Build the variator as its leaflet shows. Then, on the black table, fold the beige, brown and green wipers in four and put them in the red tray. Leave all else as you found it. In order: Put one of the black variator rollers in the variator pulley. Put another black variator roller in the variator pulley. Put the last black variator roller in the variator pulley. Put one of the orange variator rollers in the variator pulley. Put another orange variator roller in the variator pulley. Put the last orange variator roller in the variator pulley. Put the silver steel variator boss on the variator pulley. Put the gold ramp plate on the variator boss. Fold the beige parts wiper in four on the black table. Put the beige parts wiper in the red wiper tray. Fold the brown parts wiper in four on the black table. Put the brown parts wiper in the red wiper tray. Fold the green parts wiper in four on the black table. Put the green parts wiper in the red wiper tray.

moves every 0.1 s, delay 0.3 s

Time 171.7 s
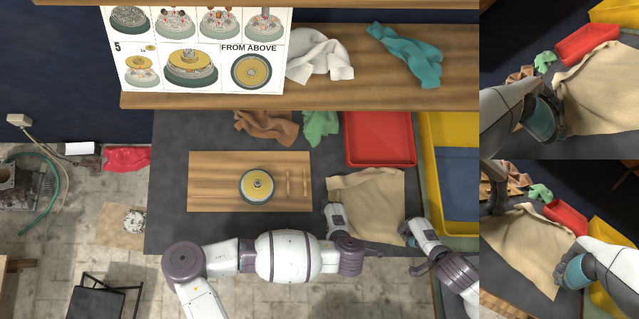C575 R647795266500600500499500600000t520554653i530565655m505561654e729751159 L583795277500600500507500400036t522470653i530413655m505413655e469738240

Rt501498500i500499499m500503500
Rt500497500m500503501 Li499500500
hold
Rt501501499m501500500
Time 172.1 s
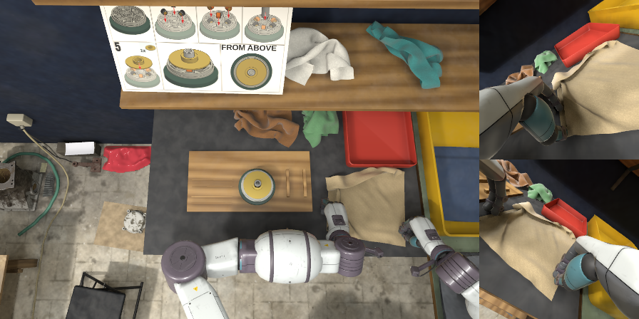C575 R647795266500600500499500600000t520554653i530565655m505561654e730750159 L583795277500600500507500400037t521471653i530413655m505413655e469738240

Rt501503499i500497500 Li501500500
Rt501504499i500497500 Lt500501501i501500500
Ri500497499
R500496500t501503499
R499493500t501502499i500499499
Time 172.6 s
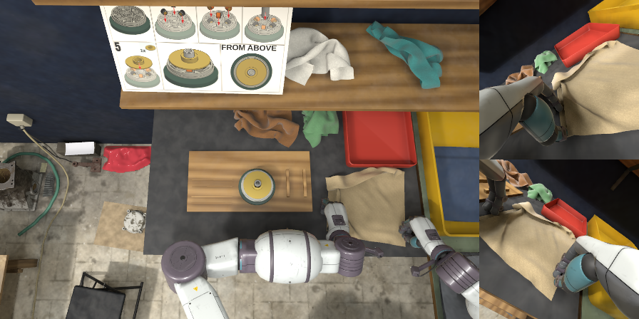C575 R647795266500600500499500600000t520551653i530566655m506564654e730750159 L583795277500600500507500400038t521471653i529413655m505413655e469738240

R495493499502500500500t501495500i500505500m499506500 Lt500501500
R491496498503500500500t500483501i500514501m499518501
R492498498t501481501i501523501m500523501
R496500499501500500500t500478500i500517500m500515500
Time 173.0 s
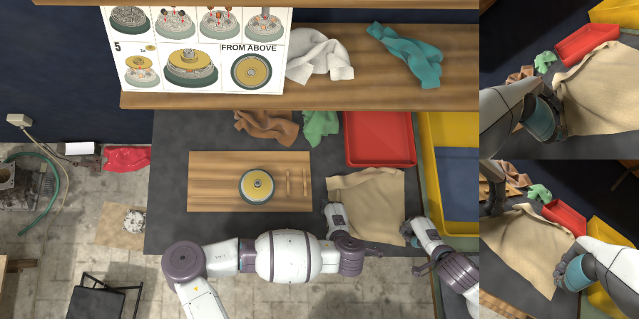C575 R647793266500600500499500600000t520551653i530566655m506564654e730750159 L583795277500600500507500400038t521471654i530413655m505413655e469738240

R499505500i500513499m500511500
R500509500t500493500i499505499m500506500
R500510500 Lt500500499
R500508500
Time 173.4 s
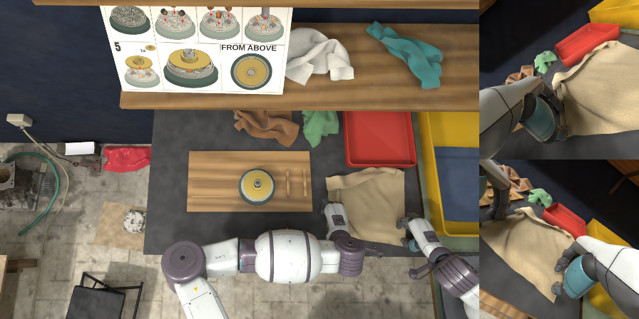C575 R644792266500600502499498600032t521533654i531585656m506585655e729751159 L583795277500600500507500400037t521471654i530413655m505413655e469738240

hold
Rt501500500
Rt501502500i500499500m500498500
Lt500500501
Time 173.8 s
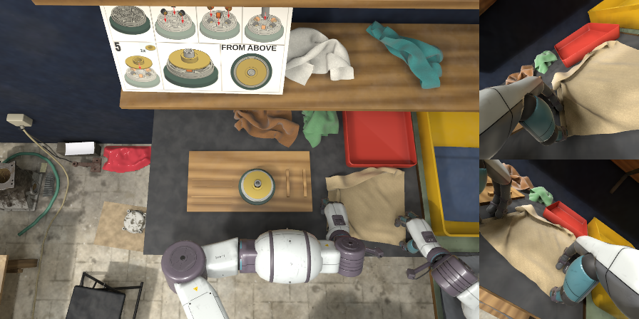C575 R644795266500600502499498600044t521526653i530590655m506590655e728752158 L583795277500600500507500400037t521471653i530413655m505413655e469738240

Rt501501500m500499500
Rt501507499i500496499m500498499
Rt502512498i500493499m500497499
Rt502514498i500492499m500496499
Rt502518497i500492499m500496499
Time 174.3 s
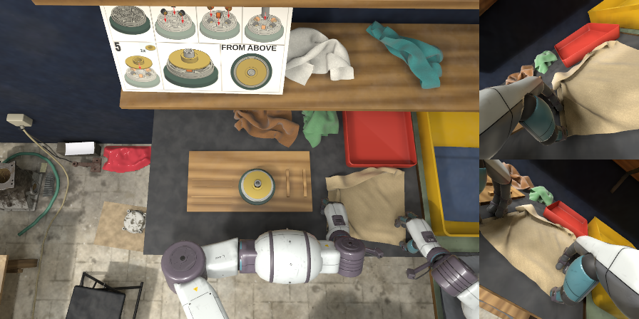C575 R644795265500600502499498600043t520526653i530589655m506589655e728752158 L583795277500600500507500400037t521471653i530413654m505413655e469738240

Rt502515497i500493498m500495499
Rt501510498i500495499
R501502501t499489502i500506501m500501501 Lt500500499
Ri500508502
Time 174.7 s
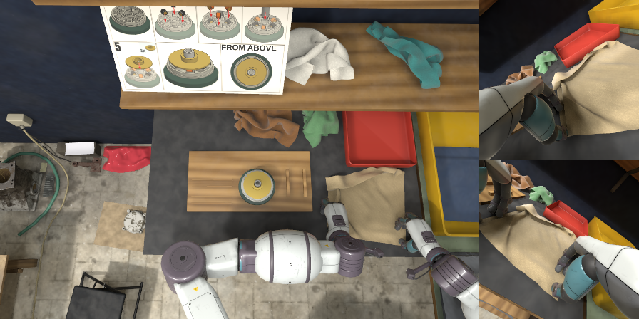C575 R644795265500600502499498600024t522538652i530580653m506584653e728752158 L583795277500600500507500400037t521471654i530413654m505413655e469738240

Rm500503502
Rt499488503i500504501
Rt499488503m500501500
Rt499488503 Lt500500501
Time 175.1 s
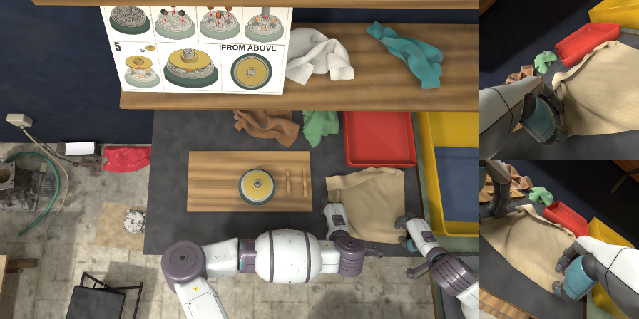C575 R644795266500600503499497600026t522537651i530584654m506585654e728753158 L583795277500600500507500400037t521471653i530413654m505413655e469738240

R500500500t499488502
Rt499488502i500499500
Rt499489501
Rt499493500
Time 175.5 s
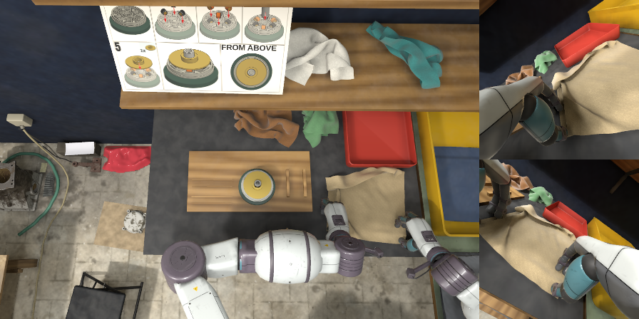C575 R644795266500600503500497600031t522534653i530586655m506585654e728752158 L583795277500600500507500400037t521471653i530413654m505413655e469738240

Rt499495500
Rt500497500
Rt500499500
R501503500t500499500 Lt501500499
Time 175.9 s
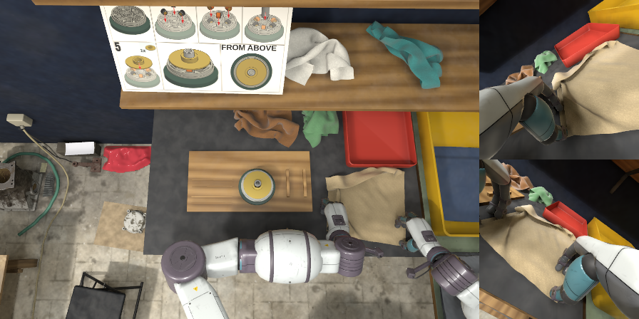C575 R644795266500600502500498600039t521526654i530585655m506585654e728753159 L583795277500600500507500400037t521471654i530413654m505413655e469738240

R501504500t500501500i500499500m500499500
Rt501502500i500501500m500501500
Rt501507499i500498500m500499500
R500504500t501512498i500494499m500497499 Lt500500501
Rt501517497i500491498m500495499
Rt502517497i500492498m500495499
Rt501512498
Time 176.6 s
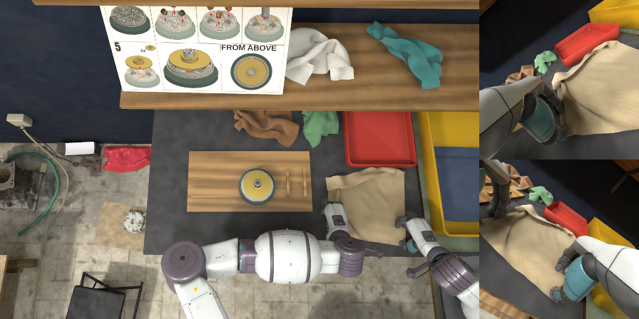C575 R644795266500600502499498600037t521527653i530584655m506585654e728753159 L583795277500600500507500400037t522471653i530413654m505413655e469738240

Rt500495502i500507502m500502501 Lt499501500
R501502501i500507502m500502501
hold
Rt499493501
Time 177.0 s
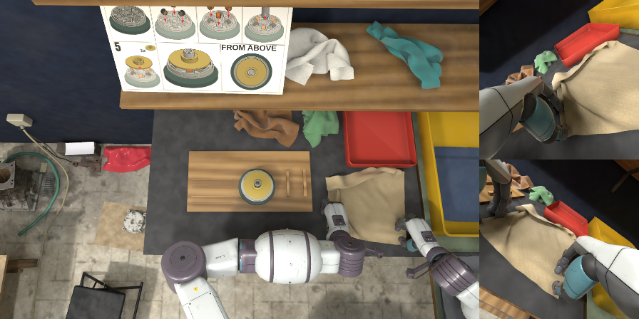C575 R644795266500600502499498600017t522540652i530575653m506580653e728753159 L583795277500600500507500400037t522471654i530413654m505413655e469738240

Rt499493501
Rt499495501i500499500
Rt500499501 Lt499500499
Rt500503500i500497500m500499500
Rt500506499i500495499m500498500
Rm500497500
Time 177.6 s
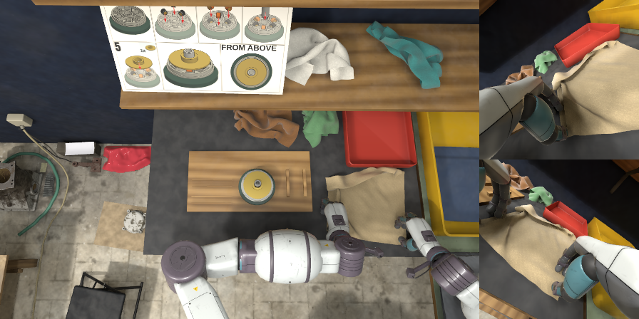C575 R644795266500600502500498600024t522538652i530582655m506582654e728753159 L583795277500600500507500400037t521471653i530413654m505413655e469738240

Rt500506499i500496499m500497500 Lt501500501
Rm500498499
Rt499496501i500502501m500500501
Rt499497501
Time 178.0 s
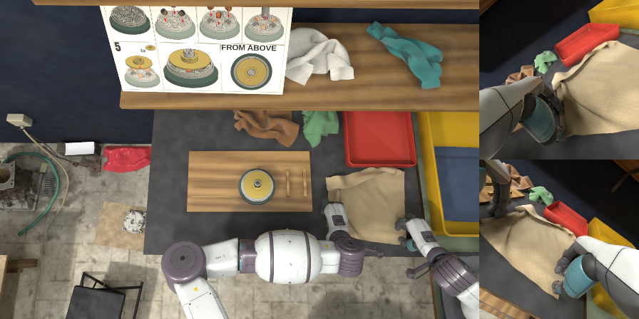C575 R644795266500600502499498600018t522540652i530577654m506580654e728753158 L583795277500600500507500400037t521471653i530413654m505413655e469738240

Rt500499501m500501501
Rt500504499i500498499m500498499
Rt500508498i500495498m500497498
Rt500499500i500499500m500498500 Lt500499499
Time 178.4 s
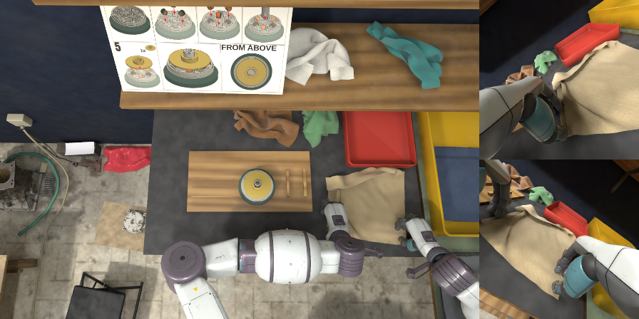C575 R644795266500600502499498600019t522539653i530578654m506579655e728753158 L583795277500600500507500400037t521471654i530413654m505413655e469738240

hold
Rt499497501
Lt500501500
hold
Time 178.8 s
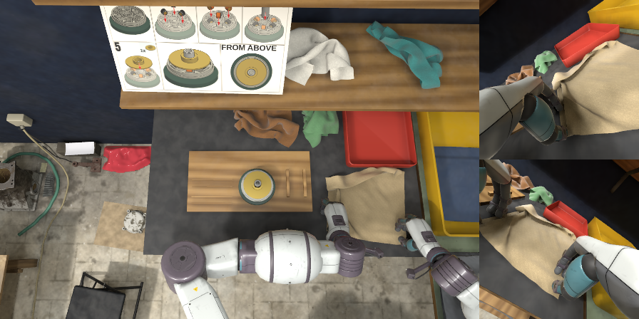C575 R644795266500600502499498600015t522541653i530576654m506577654e728753158 L583795277500600500507500400037t521471653i530413654m505413655e469738240

hold
R501501500
R501498500t499496501i500502500m500502500
R501495500501498500500t499491501i500506500m500506500
R500492500501496500500t499488500i500509500m500509500
R500494499501490500500t500491500i500509501m500509500
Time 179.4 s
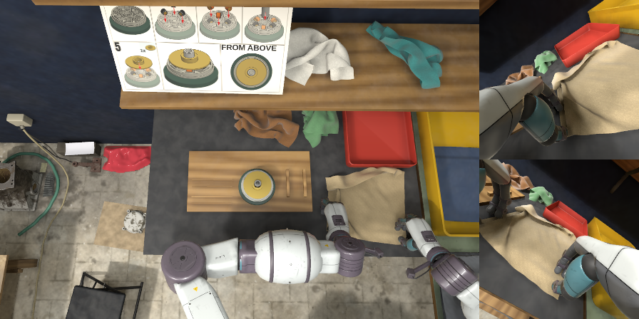C575 R644795266500600502499498600017t522540653i530577654m506577655e728753159 L583795277500600500507500400037t521471653i530413654m505413655e469738240

R499497499500485500500i500506500
R499499498500481500500t501499500i500503500
R498499497500481501500
R498499497501481501500
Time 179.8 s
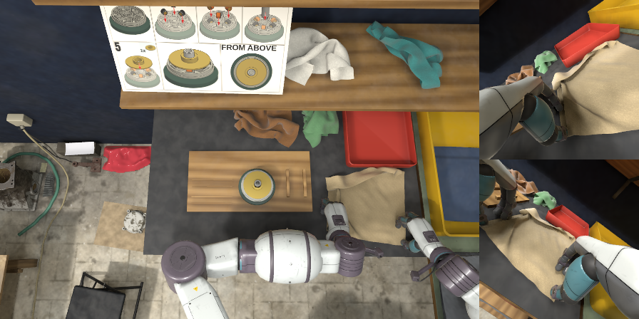C575 R644793266500600503490497599038t521528654i530586655m506586655e730751158 L583795277500600500507500400037t521471653i530414654m505413655e469738240

R498499497501481501500
R498499497500481501500
R497500497500481501500
R498500498500481501500
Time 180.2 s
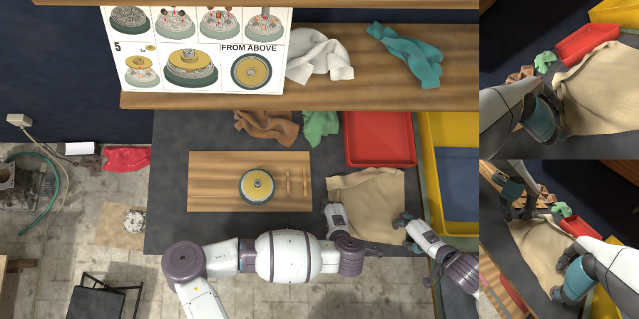C575 R643792265499600504465496593040t521528654i530588654m506588655e734745156 L583795277500600500507500400037t521471653i530414654m505413655e469738240

R499500498500482501500e506487503
R499501500500486501500
R500503500500491501500
R500507500
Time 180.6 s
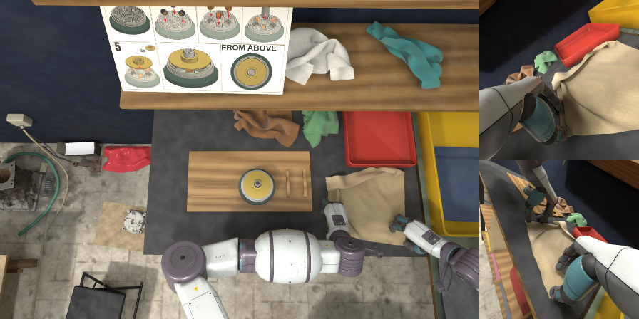C575 R642792263498600504441496581040t521528654i530588654m506588655e736740156 L583795277500600500507500400037t521471653i530414654m505413655e469738240

R501509500
R500510499
R499507500
R499508500
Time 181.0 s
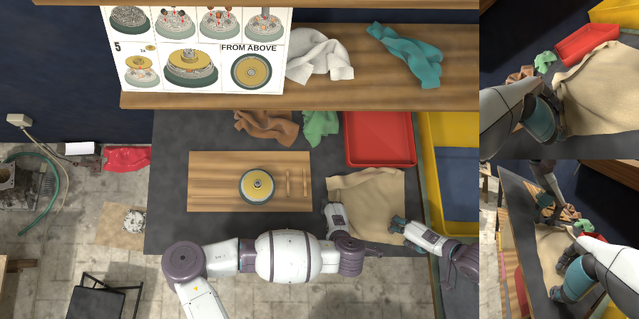C575 R642795263497600503433495574040t521528654i530588654m506588655e737738157 L583795277500600500507500400037t521471653i530414654m505413655e469738240

R500508500500500500500
Rt501500500
hold
hold
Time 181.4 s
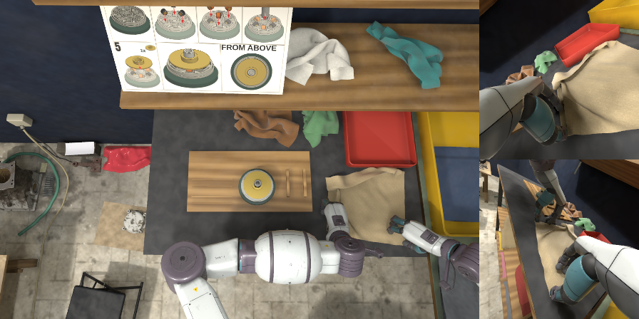C575 R642795263497600503433496574040t521528653i530588654m506588655e736739158 L583795277500600500507500400037t521471653i530414654m505413655e469738240

R499507501t500504500i500497500m500496500
R498507502i500495500m500495500
R497507503t500505500m500495500
R497507503i500495500m500495500
R497508504i500495500m500495500
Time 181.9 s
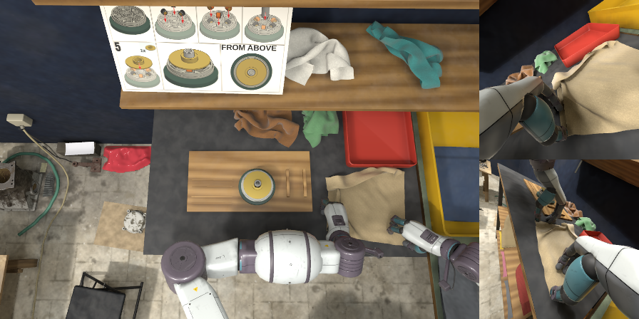C575 R642795263498600502433497574039t521528653i530587654m506587655e736739158 L583795277500600500507500400037t521471653i530414654m505413655e469738240

R497508504t501508500m500495500
R497508504i500495500m500494500
R497508504t501511499i500495500m500494500
R497508504t501513499i500495500m500494500
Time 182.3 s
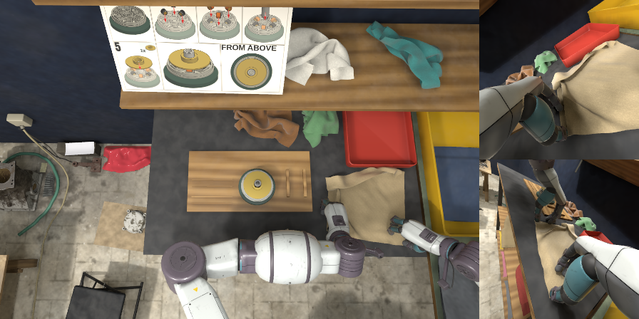C575 R642795264498600502433497574035t521525654i530581655m506580655e736739159 L583795277500600500507500400037t521471653i530414654m505413655e469738240

R497508504t501515499i500495500m500494500
R496508505i500495500m500494500
R496508505t501517498i500495500m500494500
R496508505t501514498i500495500m500494500
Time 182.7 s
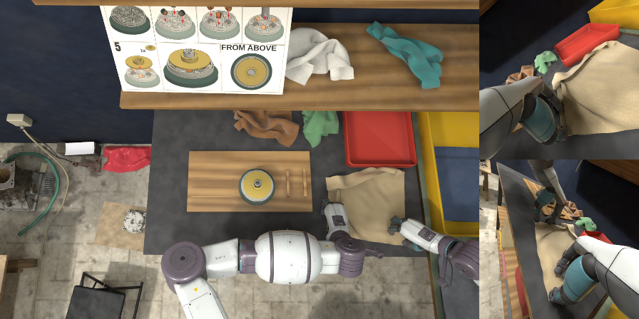C575 R641795265499600502433498574032t521522655i530575655m506573655e735740161 L583795277500600500507500400037t521471653i530414654m505413655e469738240

R496508505i500495500m500494500
Ri500494500m500494499
Ri500494499
Ri500494499
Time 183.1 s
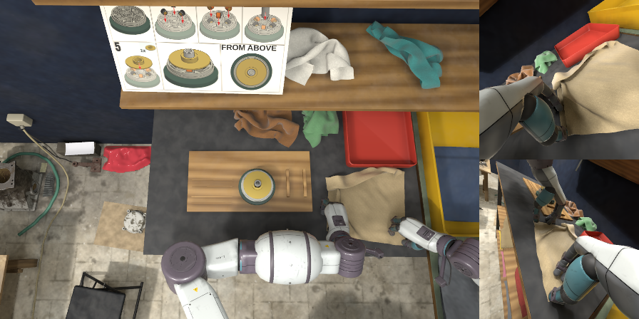C575 R640795265499600501433498574027t520521655i530569655m506566655e734740162 L583795277500600500507500400037t521471653i530414654m505413655e469738240

Rt502524497i500495498m500497499
Rt503532494i499491496m501495498
Rt504540490i499487493m501493496
Rt503535490i499489495m501494497
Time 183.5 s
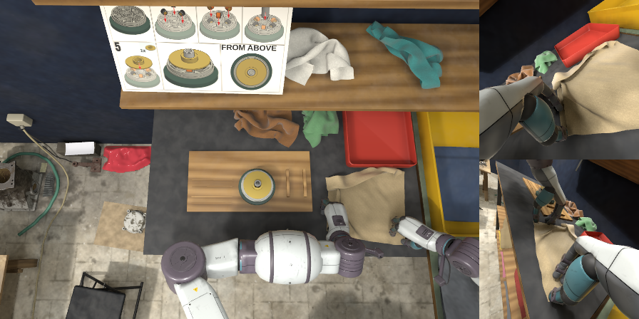C575 R640795266499600501433498574020t520521655i530562654m506560654e734741162 L583795277500600500507500400037t521471653i530414654m505413655e469738240

Rt502521493
hold
Ri500490496
R500504502t503520494i500489496
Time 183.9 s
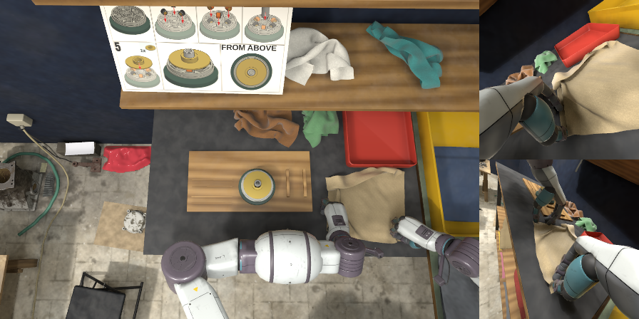C575 R639795266498600502433497574000t521543651i529556651m507554651e734741162 L583795277500600500507500400037t521471653i530414654m505413655e469738240

hold
R500503502t503521493i501488495
Rt503522493
R500503501
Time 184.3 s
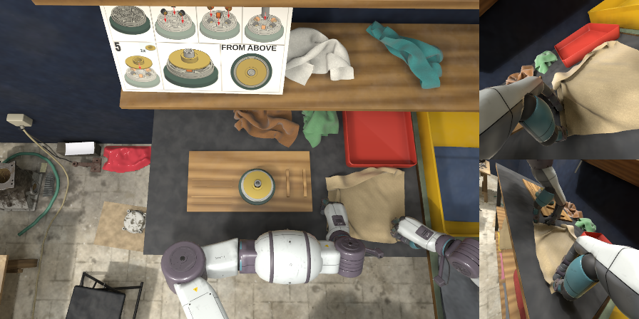C575 R639795266497600503433496574000t521543652i527556652m507553651e734741162 L583795277500600500507500400037t521471653i530414654m505413655e469738240

R500503501
Rt503522492
hold
hold
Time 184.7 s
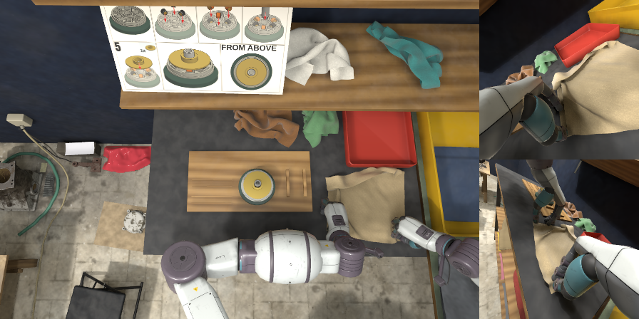C575 R639795266497600503433496574000t521543652i531554652m507554651e734741161 L583795277500600500507500400037t521471653i530414654m505413655e469738240

R500500501
R500497501
R499494501
R499492500
R500491500
R500492500
R500495500
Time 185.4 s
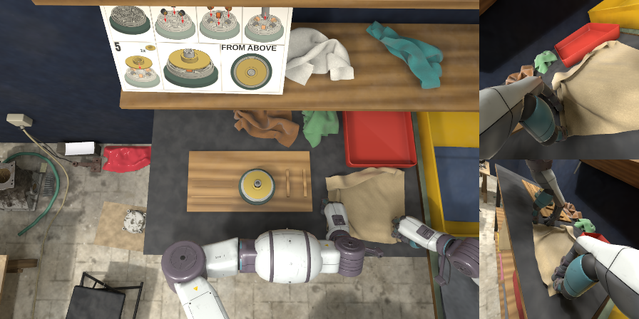C575 R639794267497600503433496574000t521544652i531555652m507554651e734741161 L583795277500600500507500400037t521471653i530414654m505413655e469738240

R500498500i498491495m500501499
Ri498494495m499503499
Rt503518494i498495497m499503500
Rt501509497i498499498m499504501
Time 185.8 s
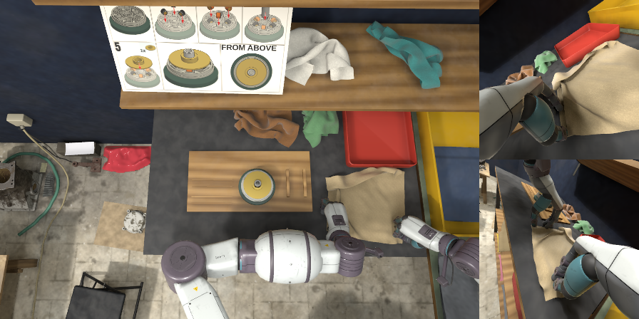C575 R639791267497600503433495574000t521544652i531555652m507554651e735740162 L583795277500600500507500400037t521471653i530414654m505413655e469738240

Rt501500499i500502500m500505502
Rt500495501i500504501m500505503
R500501499t500493501i501507502m500507503
R501502497499499499500t500483502i501521504m500514502
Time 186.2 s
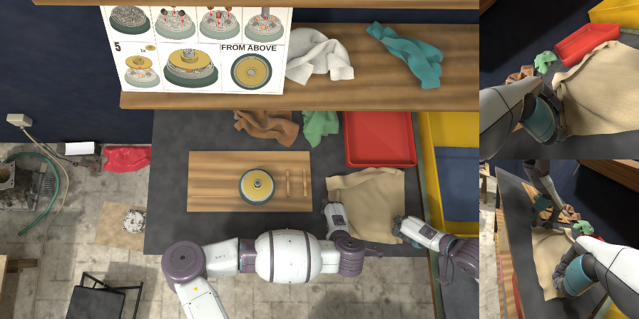C575 R639791267497600503433495574000t521547651i530559653m506558651e735740162 L583795277500600500507500400037t521471653i530414654m505413655e469738240

R501503495499498499500t500473501i500530502m500534501
R502503494t500472501i499531501m500537500
R501503495i499519499
Ri500514498
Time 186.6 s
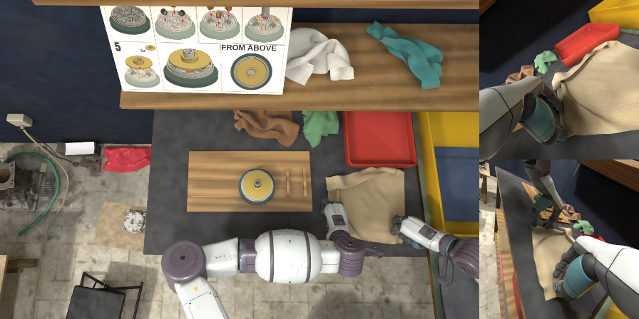C575 R639791266497600503433496574008t521539652i531568655m506567655e735739162 L583795277500600500507500400037t521471653i530414654m505413655e469738240

Rt501498500
Ri500505499
R501503500
R501507500
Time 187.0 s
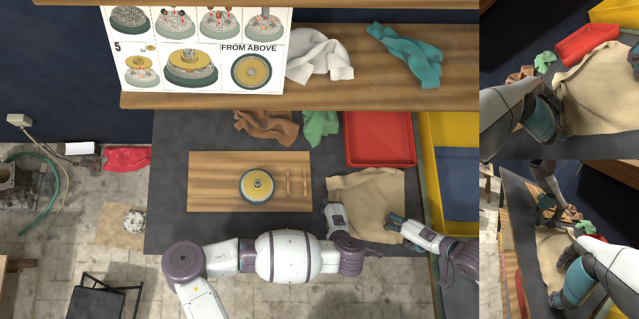C575 R640792264498600503432496573068t520512653i530599655m506603655e735739160 L583795277500600500507500400037t521471653i530414654m505413655e469738240

R500509500
R499509500
R500507500
hold
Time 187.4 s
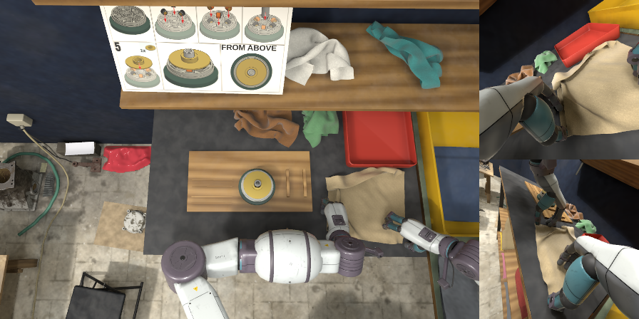C575 R640793264498600502432497573071t521512653i530604654m506604655e735739160 L583795277500600500507500400037t521471653i530414654m505413655e469738240

R500505500500500500500
R500505500
hold
hold
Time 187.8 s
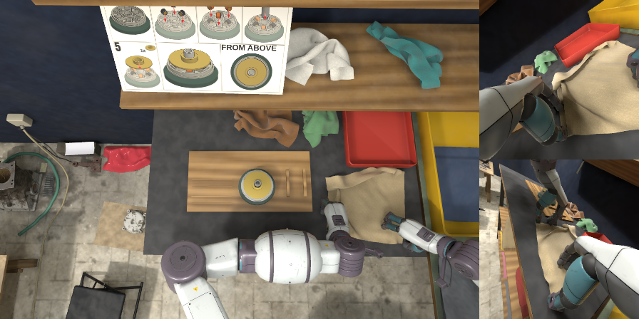C575 R640795264498600502432497573071t521512653i530604654m506604655e735740160 L583795277500600500507500400037t521471653i530414654m505413655e469738240

Rt500502500i500499500m500499500
R499504501t500506500i500496500m500498500
Rt501511499i500493500m500496499
R498504502t501516499i500491500m500495499
R498504503t502523498i500489499m500493499
Rt501519498
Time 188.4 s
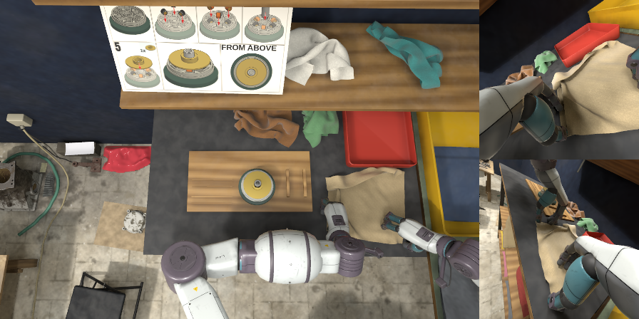C575 R640795264499600501432498573070t521512653i530603654m506603655e735740161 L583795277500600500507500400037t521471653i530414654m505413655e469738240

R498504503t501514499m500495500
R497504503t500496501i500505501m500500501
R497504503t499494501m500500501
R498504503t500496501i500503501m500499501
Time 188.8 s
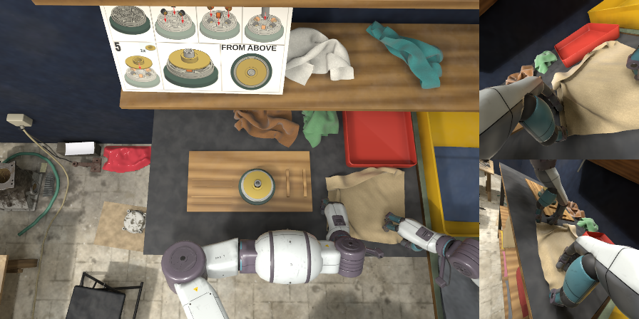C575 R640795265499600501432498573048t522525652i530591654m506596654e734741162 L583795277500600500507500400037t521471653i530414654m505413655e469738240

R499505502
R499505502t500501500i500498500
R499505502t500503500
R499505502t500509499i500495499m500498499
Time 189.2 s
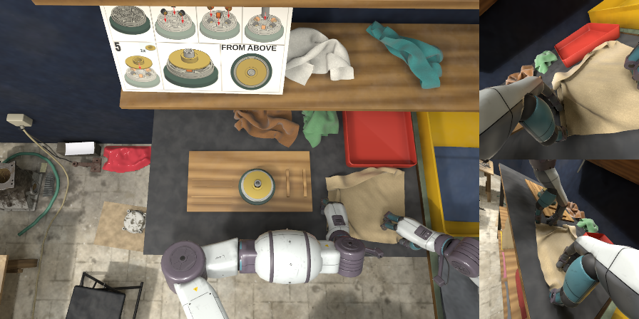C575 R638795266499600501431498573053t521522653i530595655m506595655e734741163 L583795277500600500507500400037t521471653i530414654m505413655e469738240

R499505502t501516498i500492499m500496499
R499505503t501523496i500488498m500493498e500499500
R498504504t502528495i500488498m500493499
Rt502525495i499490498m500493499
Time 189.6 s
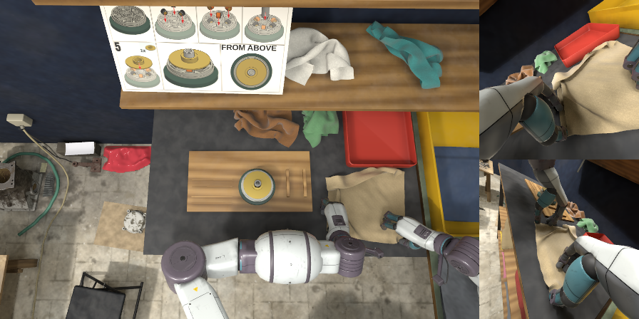C575 R638795266499600501432498573052t521520653i530592655m506593655e733742163 L583795277500600500507500400037t521471653i530414654m505413655e469738240

R497503502t501512497i500493498m500494499
R498502501t500502500i500497500m500496500
R499501501t499495502i500500501
R499501501t499493503i500502502m500499501
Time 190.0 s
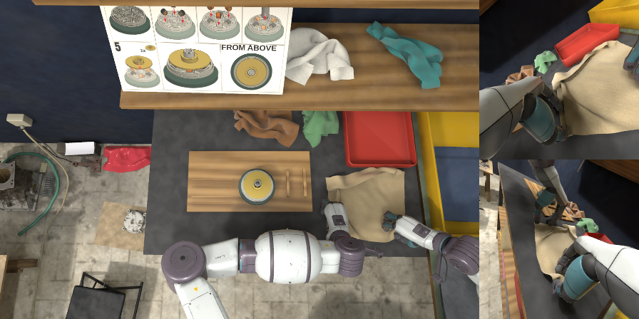C575 R638796267498600502432498573016t523545649i530579652m506585653e733741164 L583795277500600500507500400037t521471653i530414654m505413655e469738240

R499501501t499493503i500503502m500499501
R498502501m500499501
R499502501t499494502m500499501
R499502501t499494502
